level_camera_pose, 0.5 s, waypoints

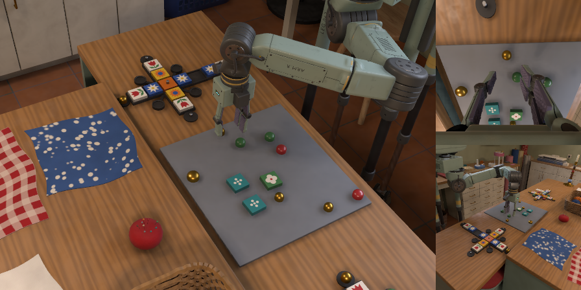R 78 989 1005, -1 100 0, 88 1 47, 48. Camera 1054, 4 73 69, 100 -5 0
R520747501499600500588501547048

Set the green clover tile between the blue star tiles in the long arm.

R543749471500600500589500546048
